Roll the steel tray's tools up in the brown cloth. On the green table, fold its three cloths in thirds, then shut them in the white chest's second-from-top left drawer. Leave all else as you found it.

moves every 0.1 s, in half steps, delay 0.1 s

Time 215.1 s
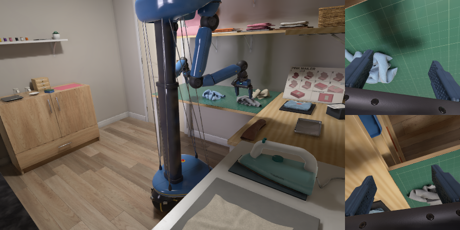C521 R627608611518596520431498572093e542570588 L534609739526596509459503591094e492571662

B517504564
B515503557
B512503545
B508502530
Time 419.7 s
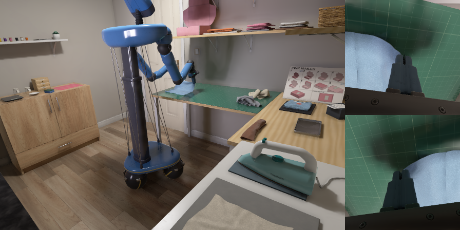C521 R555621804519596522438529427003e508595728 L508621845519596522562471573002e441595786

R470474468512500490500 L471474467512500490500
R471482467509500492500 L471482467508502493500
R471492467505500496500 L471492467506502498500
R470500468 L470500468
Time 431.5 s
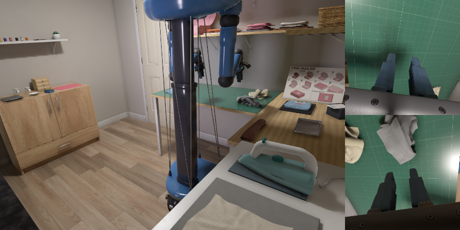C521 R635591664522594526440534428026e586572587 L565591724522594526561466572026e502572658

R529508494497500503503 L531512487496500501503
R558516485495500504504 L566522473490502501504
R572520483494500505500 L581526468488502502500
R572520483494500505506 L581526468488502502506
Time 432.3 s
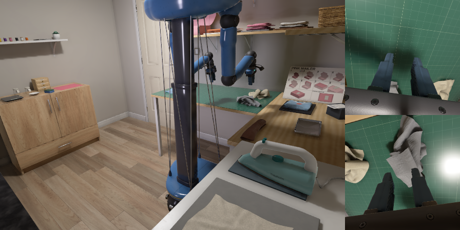C521 R661598658516597519437525426032e595572599 L593601712520597512563478575032e516572668

R569518483494500505500 L576524466487502500500
R571518482493500504500 L578524468487502500500
R569518483493500504500 L579524470490502501500
R567518483494502505504 L578524468490502501504
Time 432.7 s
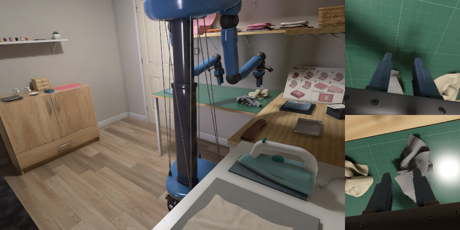C521 R674602655512598515437519425036e603571603 L608606706519598504564485576036e525570672

R567518483495502504500 L575524468487502500500
R562516484494500502500 L569522470487502500500
R538510489 L543512482
hold
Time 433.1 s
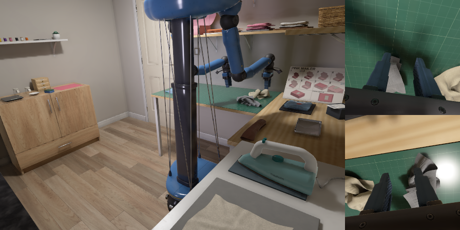C521 R689606651509599511436514425040e615568608 L625611699518598495565492576040e539566675

L497498500
hold
hold
hold
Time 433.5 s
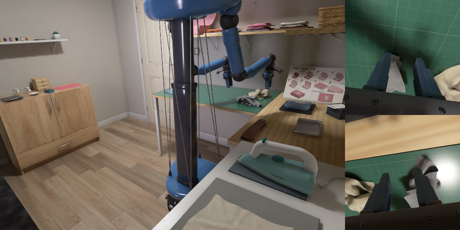C521 R688606651509599510436514425040e615568608 L624611699519598495565491576040e539566675

R503502500
hold
R501500502
hold
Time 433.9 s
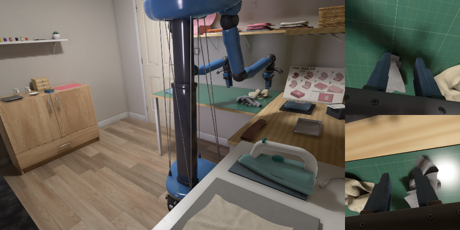C521 R689607651509599510436514425040e615568608 L625611699519598495565491576040e539566675

hold
hold
R496508498500516503500
R495518497501530504500
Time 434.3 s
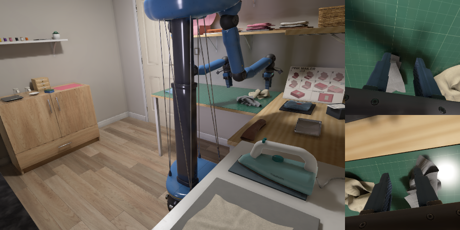C521 R688607651509599510432514428040e615568608 L624611699519598495565491576040e539566675

R492522496500534503500
R492520496500534503500
R490520498500534503500
R492520499498534504500
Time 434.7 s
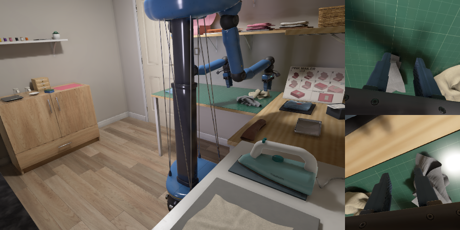C521 R687611650509599508417512445040e613568607 L624611699519598495565491576040e539566675

R493520498498534504500
R493520498500534503497
R492522496501534504500
R492522496501534504500
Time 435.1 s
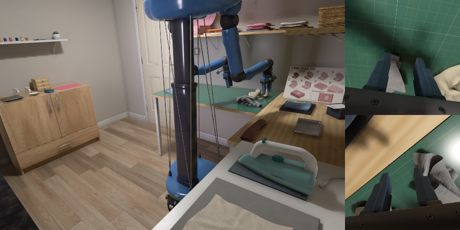C521 R685616650508600505405509469039e612569607 L624611699519598495565491576040e539566675

R492520496500534503500
R490520498498534504500
R490520498498536504500
R493520498500534503500
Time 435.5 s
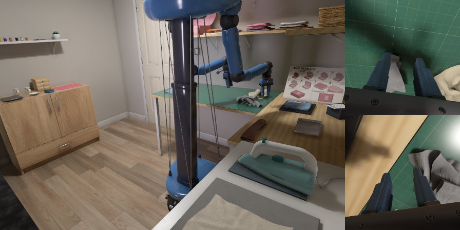C521 R683621649506600502400506499037e611569607 L624611699519598495565491576040e539566675

R492522496500534503500
R492520496500534503500
R492520496500534503500
R490520498500534503497
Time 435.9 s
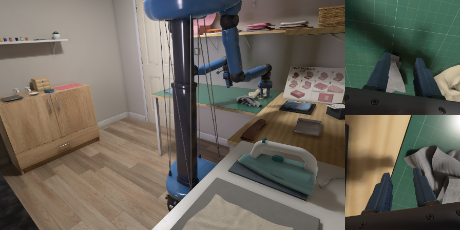C521 R681626649504600501403503525037e611569607 L624611699519598495565491576040e539566675

R492520499500534503500
R492522499500534506500
R493520498501534504500
R493518498500532503500
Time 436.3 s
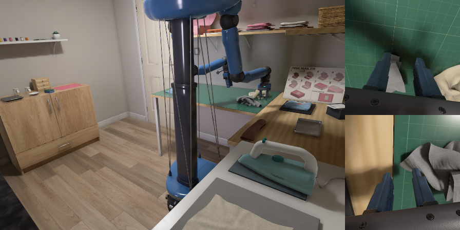C521 R680631648501600500413501549034e611569607 L624611699519598495565491576040e539566675

R493512498498520501500
hold
hold
R500498500
hold
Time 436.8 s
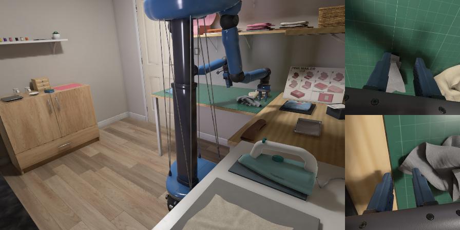C521 R679633648500600500418500557034e611569607 L624611699519598495565491576040e539566675

hold
R500510500501500502500
R500522500
R500526500501500502500
R500524500501500502500
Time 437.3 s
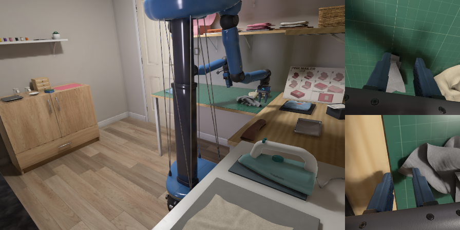C521 R679637648499600500418499557034e611569607 L624611699519598495565491576040e539566675

R499524498501500502500
R499524498501500502500
R499524498501500502500
R500522500501500502500
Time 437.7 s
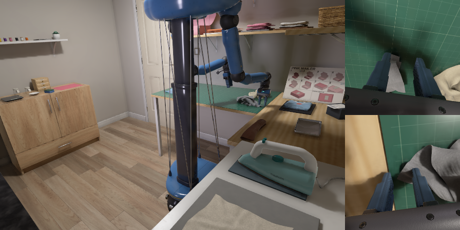C521 R679641648498600501418498557033e612569607 L624611699519598495565491576040e539566675

R499518498
R500508500
hold
hold
R500502500500500500493
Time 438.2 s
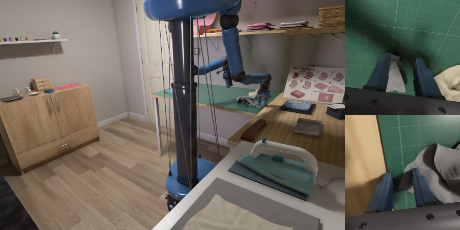C521 R679644648497600502418497557034e613568607 L624611699519598495565491576040e539566675

hold
hold
hold
R502502499500500500495
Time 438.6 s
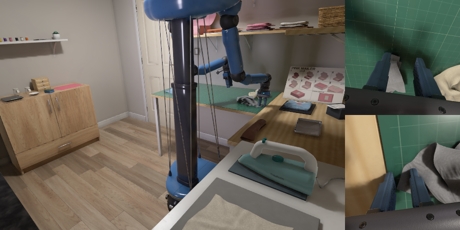C521 R679644648497600502418496557027e613568608 L624611699519598495565491576040e539566675

hold
R502504499500500500497
hold
hold
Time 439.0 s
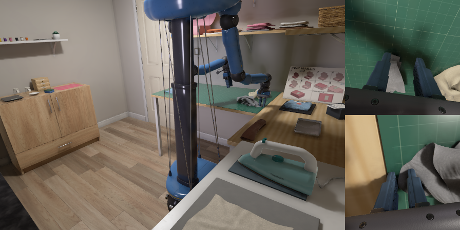C521 R678644648496600502418496556020e613568608 L624611699519598495565491576040e539566675

R502502499499500498496
hold
hold
R500504497500500500492
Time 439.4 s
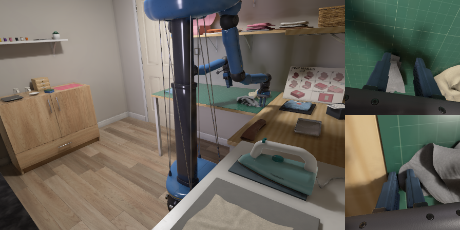C521 R679644648497600502418496556016e613568608 L624611699519598495565491576040e539566675

R500504497500500500492
R500504497499500498495
hold
hold
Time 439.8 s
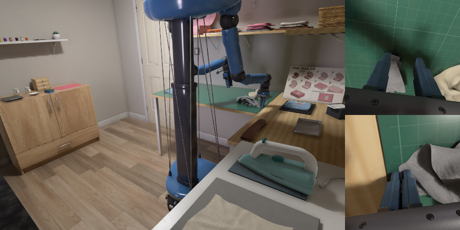C521 R678643648497600502417497556008e613568607 L624611699519598495565491576040e539566675

hold
hold
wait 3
R499488498
R497472500499502498500
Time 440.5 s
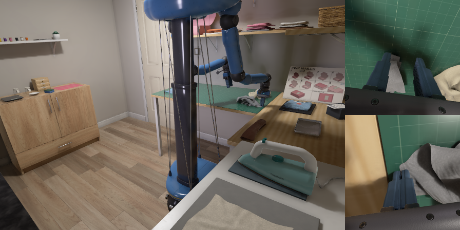C521 R678643648497600502417497556002e613568607 L624611699519598495565491576040e539566675

R495462504497500497500
R494460505
R494460505499500498500
R495464504499500498500
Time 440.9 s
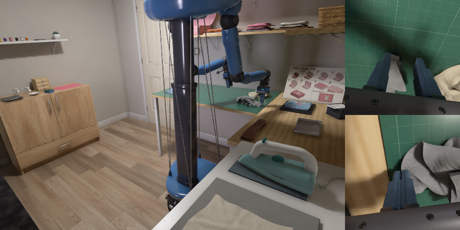C521 R677634649499600501418499557002e610569607 L624611699519598495565491576040e539566675

R498478501499500498500
hold
hold
hold
